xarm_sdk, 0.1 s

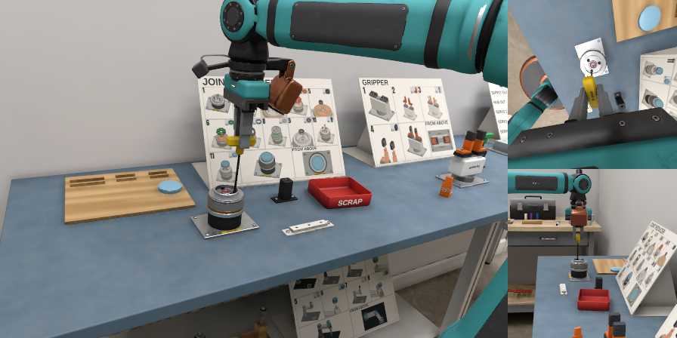R 475 128 1040, 0 0 -100, 99 -14 0, 18. Camera -116 491 1258, 77 -52 -37, -53 -84 8
arm.set_servo_cartesian([474.7, 127.6, 1040.2, 179.9, 0.2, 81.8])
arm.set_gripper_position(136)

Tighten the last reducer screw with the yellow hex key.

arm.set_servo_cartesian([473.6, 127.2, 1040.7, 179.9, 0.2, 70.7])
arm.set_gripper_position(116)
